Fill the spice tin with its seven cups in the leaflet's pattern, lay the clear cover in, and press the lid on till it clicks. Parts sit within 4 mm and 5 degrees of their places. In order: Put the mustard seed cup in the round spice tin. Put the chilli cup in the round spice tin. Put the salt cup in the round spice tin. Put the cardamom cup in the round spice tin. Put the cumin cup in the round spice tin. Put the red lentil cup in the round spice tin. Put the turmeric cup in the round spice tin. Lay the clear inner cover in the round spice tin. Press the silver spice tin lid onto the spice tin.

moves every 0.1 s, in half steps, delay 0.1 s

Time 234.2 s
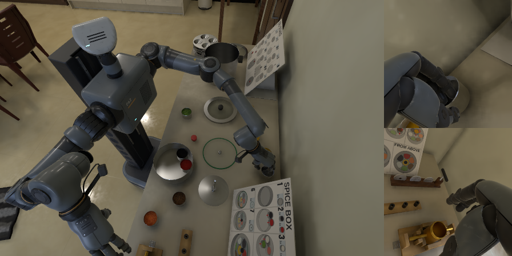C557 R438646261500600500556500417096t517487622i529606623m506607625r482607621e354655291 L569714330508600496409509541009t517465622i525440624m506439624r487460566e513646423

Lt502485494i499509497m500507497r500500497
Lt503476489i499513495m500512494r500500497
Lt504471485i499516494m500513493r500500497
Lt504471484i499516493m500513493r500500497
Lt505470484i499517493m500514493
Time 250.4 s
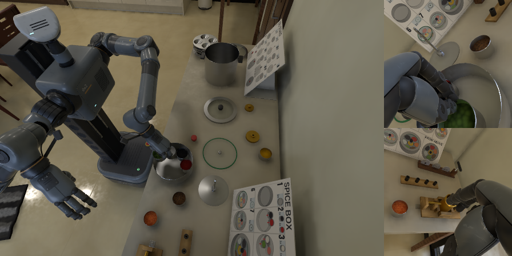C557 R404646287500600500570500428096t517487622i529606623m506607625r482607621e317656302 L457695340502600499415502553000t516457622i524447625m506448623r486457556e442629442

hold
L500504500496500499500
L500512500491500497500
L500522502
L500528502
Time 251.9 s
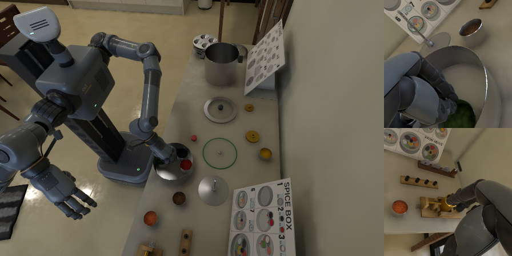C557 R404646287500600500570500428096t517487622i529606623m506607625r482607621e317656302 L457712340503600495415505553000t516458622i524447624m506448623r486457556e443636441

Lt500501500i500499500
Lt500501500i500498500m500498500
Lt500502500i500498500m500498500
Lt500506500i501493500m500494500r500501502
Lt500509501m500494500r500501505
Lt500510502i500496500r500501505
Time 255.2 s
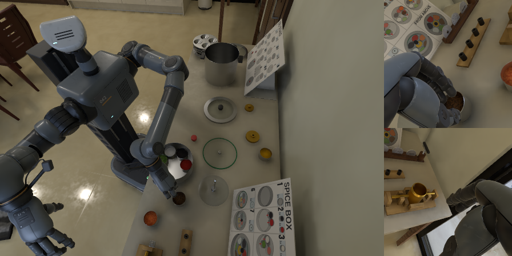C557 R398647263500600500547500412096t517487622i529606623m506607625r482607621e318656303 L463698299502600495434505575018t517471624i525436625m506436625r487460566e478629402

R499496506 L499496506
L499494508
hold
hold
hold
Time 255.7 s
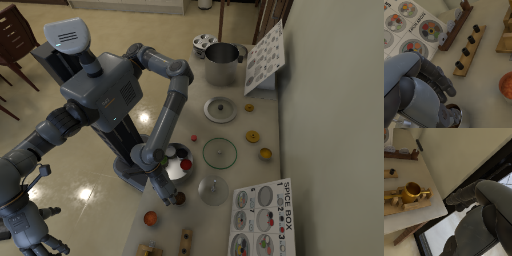C557 R397646261500600500545500411096t517487622i529606623m506607625r482607621e319655302 L464697296502600494436506576018t517471624i525436625m506436625r487460566e482629398

hold
hold
L502500502
L516512500502500500500
L534524495504498501500
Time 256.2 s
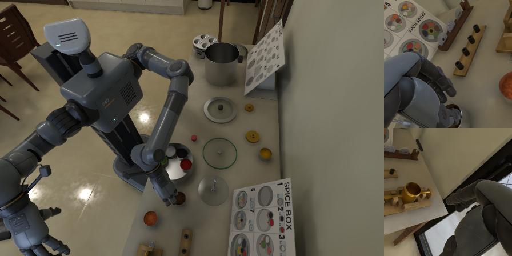C557 R397646261500600500545500410096t517487622i529606623m506607625r482607621e319655302 L464697295502600494436506576018t517471624i525436625m506436625r487460566e482629398

L551534492505496503500
L562540492504496501500
L554536496504496501500
L538526496504498501500
L520514499
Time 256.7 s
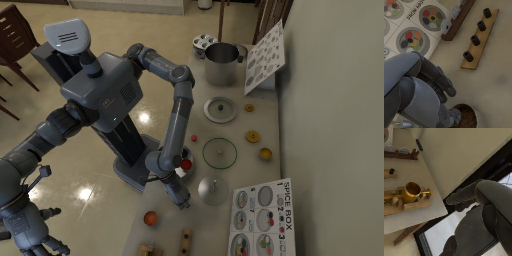C557 R397646261500600500545500410096t517487622i529606623m506607625r482607621e319656302 L476706294500600499434501575018t517471624i525436625m506436625r487460566e482635397

R500500500
hold
hold
L500512500
L498524500
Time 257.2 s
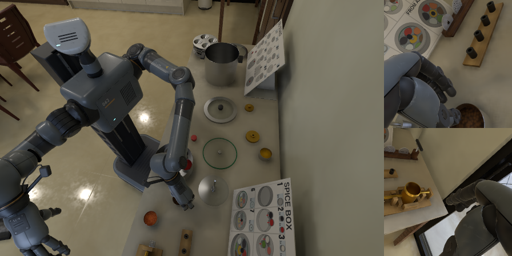C557 R397646261500600500545500410096t517487622i529606623m506607625r482607621e319655302 L479708294500600500434500575018t517471624i525436625m506436625r487460566e483637397

L498528500
L500522500t500497500i500503500m500503500
L500516500t501493498i500504499m500503499
L500512500t500498500i500502500m500502500
L500508500t501493498i500504499m500503499r500500499
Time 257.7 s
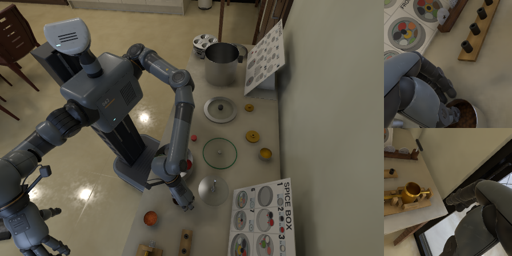C557 R397646261500600500545500410096t517487622i529606623m506607625r482607621e319655302 L479714293500600500433500575012t517467623i525439624m506438624r487460566e482640396

Lt501486496i499507498m500507498r500500497
Lt502481493i499509496m500509496
Lt503479491i499511496m500510495r500500497
Lt504472484i499516493m500513493r500500497
Lr500500497
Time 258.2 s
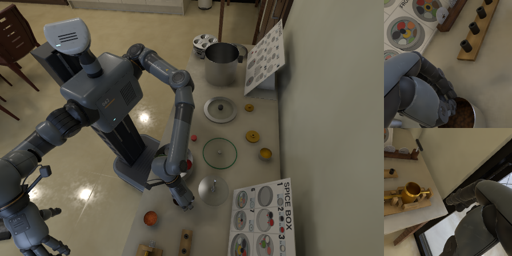C557 R397646261500600500545500410096t517487622i529606623m506607625r482607621e319655302 L479714293500600500434500575000t517456620i524444623m506445622r487460563e482640396

Li499518492m500513493r500500497
L500502502t505474485m500514493r500500497
hold
Lr500499498
L500500500
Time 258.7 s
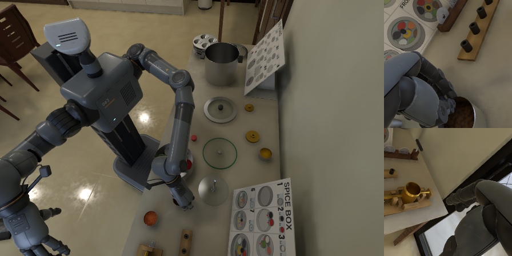C557 R397646261500600500545500410096t517487622i529606623m506607625r482607621e319655302 L479714293500600500434500575000t517455620i524444623m506446622r487460558e482640396

L500496500
L498490500t505473485i498518492r500499499
L498478500
L500460502
L500436502
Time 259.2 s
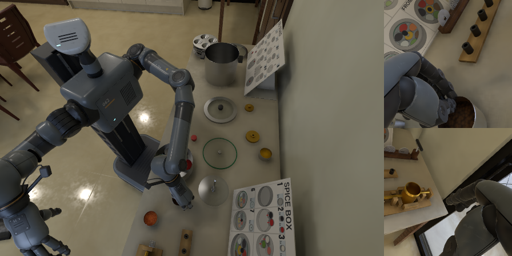C557 R398646261500600500545500410096t517487622i529606623m506607625r482607621e319655302 L479711293500600500434500575000t517455620i524444624m506446622r487458557e482639396

L497422505500498500500
L494426511500494500500i498519491r500499500
L488440524500488500500
L480460540500482500500
L474476555500474500500
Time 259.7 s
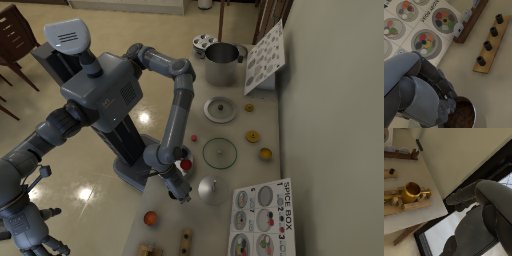C557 R397646261500600500545500410096t517487622i529606623m506607625r482607621e319655302 L477694297501600499429501570000t517455620i524444624m506446622r486457557e483629400

L468486570502468500500
L466492578502464500500
L464500580502462500500
L465508576502464500500
L470514567502468500500
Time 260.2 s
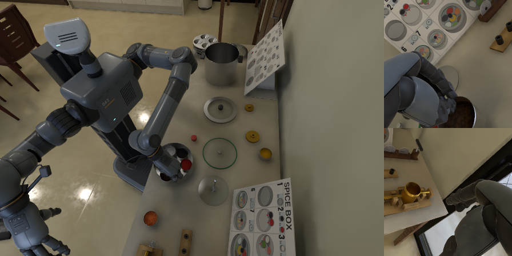C557 R397646261500600500545500410096t517487622i529606623m506607625r482607621e319655302 L468691316501600499411501545000t517455620i524444624m506446622r486457557e485620405

L476518554502474500500
L482520541502480500500
L488516528502488500500
L494508513
L498502502500498500500
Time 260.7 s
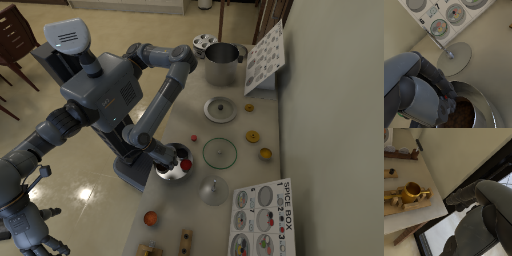C557 R397646261500600500545500410096t517487622i529606623m506607625r482607621e319655302 L463695328502600500404502528000t517455620i524444624m506446622r486457557e485619406

hold
L500500500
hold
L498500502500500498500t505474485i498520490m500512493
L496502503497500494500
L496506503492500489500
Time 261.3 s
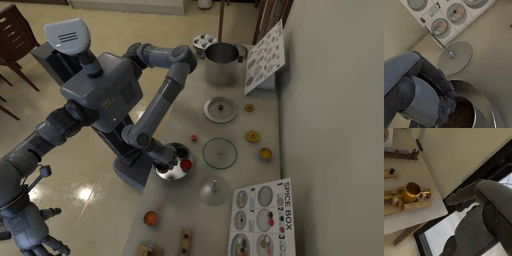C557 R397646261500600500545500410096t517487622i529606623m506607625r482607621e319655302 L463696328503600499404503527000t517455620i524444624m506446622r486457557e485619406

L496508503490500485500
L494514503492500489500
L496524501497500494500
L498530500
L500528500
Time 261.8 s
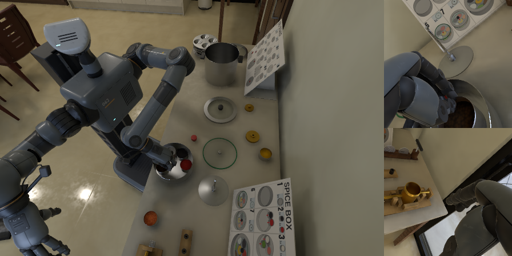C557 R397646261500600500545500410096t517487622i529606623m506607625r482607621e319655302 L462700328512599493405513527000t517455620i524444624m506446622r486457557e483619403

L500524500e503520495
L500522500
L500526502
L500534500
L500536500
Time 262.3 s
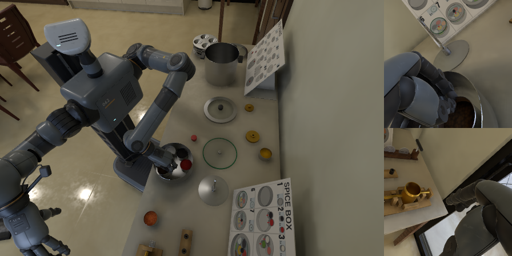C557 R397646261500600500545500410096t517487622i529606623m506607625r482607621e319656302 L462707328512599493405513527000t517455620i524444624m506446622r486457557e483623401

L500530500
L500520500t503486494i499511496m500506497
L500510502t500499500i500501500m500501500
Lt500501500i500499500m500499500
L500504502t500501500i500499500m500499500
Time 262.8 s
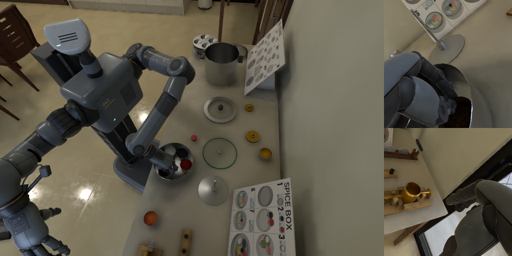C557 R397646261500600500545500410096t517487622i529606623m506607625r482607621e319656302 L462713328512599493405513527000t518456621i524443624m506445623r486457557e483627399

Lt500502499i500498499m500498499
Lt500502500
Lt499503500
hold
Lt499503501i500501500
Lt499503501
hold
Lt499503501
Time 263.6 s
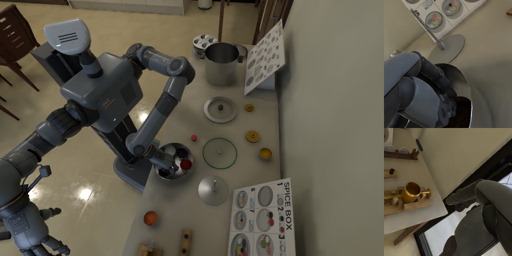C557 R397646261500600500545500410096t517487622i529606623m506607625r482607621e319656302 L462713328512599493405513527000t517458619i525442623m506443622r486457557e483627399

hold
L498492500t499504501
L498474500
L498454498500504500500t500507503i500496501m500496502r500501504
L496440490500508500500t500507503i500495501m500494502r500501505
L493446481500512500500t500506502r500501505
L488462472500520500500t500504501m500497501r500501505
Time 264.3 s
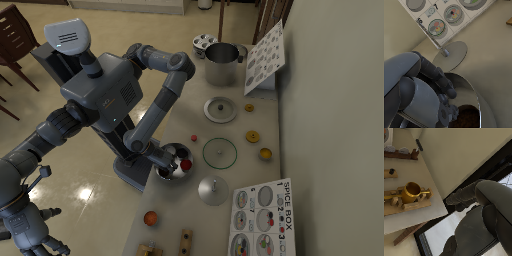C557 R397646261500600500545500410096t517487622i529606623m506607625r482607621e319656302 L462704327511599493405513530010t517466622i525438624m506440623r487458560e483622402

L484480462502526500500r500501504
L481490454502532500500i500499500r500501504
L478496451502536500500t500501500m500499500
L478498449500536500500t500501500
L478502449500536502500
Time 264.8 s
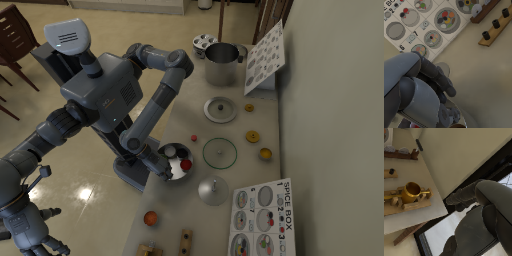C557 R397646261500600500545500410096t517487622i529606623m506607625r482607621e319656302 L457699317510599492416513553016t517469623i525436624m506437624r487460566e481620401

L480502448502536502500
L480502448502536500500
L478502451500536500500
L478502451500536502500
L478502449500536502500
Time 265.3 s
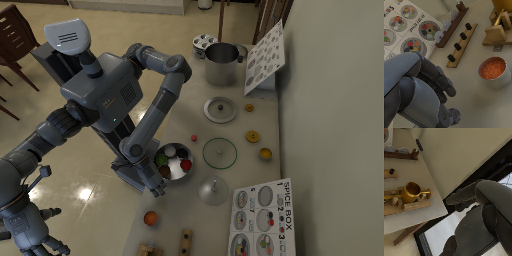C557 R397646261500600500545500410096t517487622i529606623m506607625r482607621e319656302 L451699303507599492438511578018t516470623i525436624m506436624r487460567e479623397

L480502448500536500500
L480504450500534500500
L481510456500530502500
L484518464500526502500
L488528474500520502500
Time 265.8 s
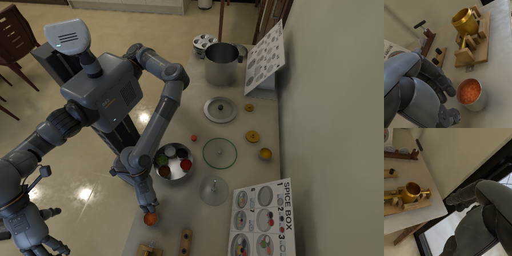C557 R397646261500600500545500410096t517487622i529606623m506607625r482607621e319656302 L445700289504600492466509593018t516470623i525436624m506436624r487460567e477630393

L493534483500512500500
L497530492500506500500
L498514498
hold
hold
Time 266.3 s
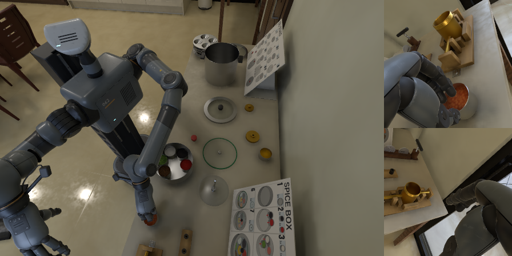C557 R397646261500600500545500410096t517487622i529606623m506607625r482607621e319656302 L443707285503600492476508597018t516470623i525436624m506436624r487460567e475636390

hold
L500516500
L498530500
L496534501
L498528500t500498500i500502500m500502500
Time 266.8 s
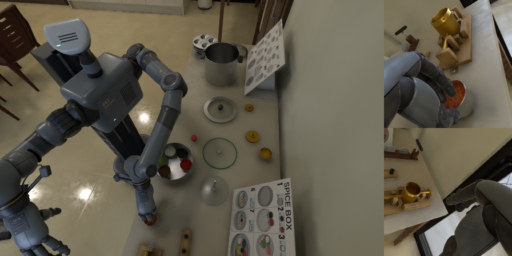C557 R397646261500600500545500410096t517487622i529606623m506607625r482607621e319656302 L443710285503600492476508597018t516470623i525436624m506436624r487460567e475638390

L498522502t501496500i500501500
L500514502t502485495i499507498m500507497r500500498
L500510502t500499500i500501500m500501500r500500499
Lt501491497i500506498m500505498r500500498
Lt502479491i499512496m500510496r500500497
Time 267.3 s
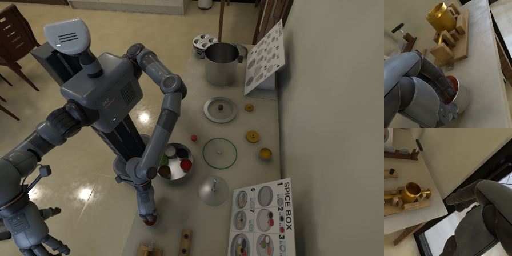C557 R397646261500600500545500410096t517487622i529606623m506607625r482607621e319656302 L443714285502600491476509597007t517463622i525438624m506440623r487460566e474639389

Lt505467482i498519493m500516492
Li499515494r500500497
L502508500t506469483m500513493r500500497
Li499515494m500514493
Lr500500497
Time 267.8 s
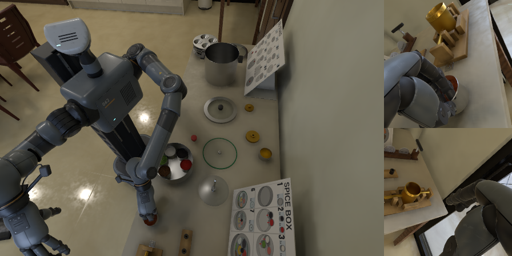C557 R397646261500600500545500410096t517487622i529606623m506607625r482607621e319656302 L443714285502600491476509597000t516459621i524443622m506444622r487460561e474640389

hold
L502506500
L502502500r500499498
L502496500
L502484500
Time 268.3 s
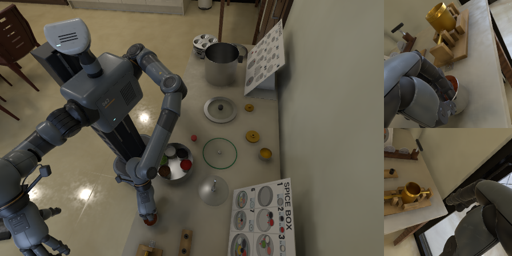C557 R397646261500600500545500410096t517487622i529606623m506607625r482607621e319656302 L443714285502600491476509597000t516459621i524443623m506444622r487459558e474639389

L500462500r500498499
L498438500
L501424504
L504426510
L512440522
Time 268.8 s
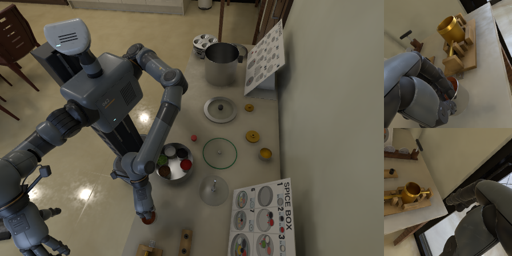C557 R397646261500600500545500410096t517487622i529606623m506607625r482607621e319656302 L443701286503600492476509597000t517458621i524442623m506444622r486457556e475634391

L523460541498500500500
L534474560
L542486578498502498500
L550492589496500499500
L551494595
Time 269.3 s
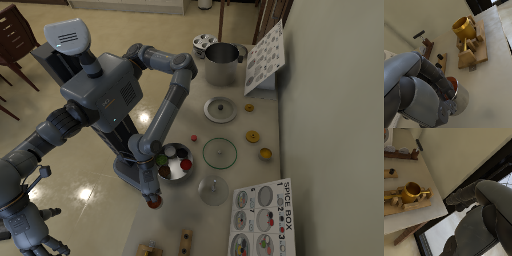C557 R397646261500600500545500410096t517487622i529606623m506607625r482607621e319656302 L451692300503599489476511597000t517458621i524442623m506444622r486457556e485625403

L551496597498500500500
L553500595498500498500
L548508588
L542514576500500500500
L532520560498502500500
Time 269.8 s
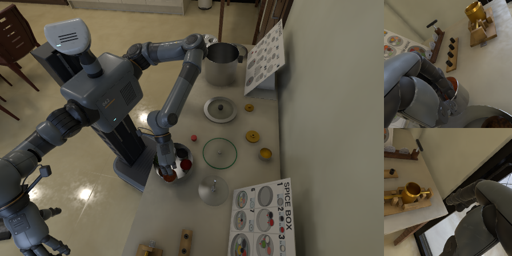C557 R398646261500600500545500410096t517487622i529606623m506607625r482607621e319656302 L465692325504599486476515596000t517458621i524442623m506444622r486457556e497622429

L523524543
L514518526
hold
hold
R498500500 L500500500
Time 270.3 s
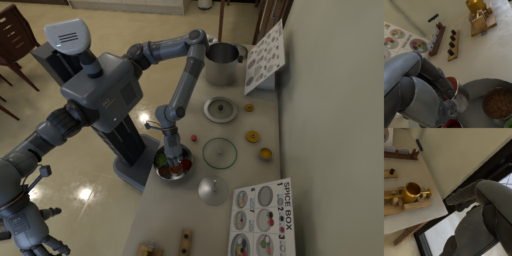C557 R397646261500600500545500410096t517487622i529606623m506607625r482607621e319656302 L469696333504599485477516596000t517458621i524442623m506444622r486457556e499623440

R500500500
L500506502498498500500
L496516501496498501500
L494526499496500501500
L498530498
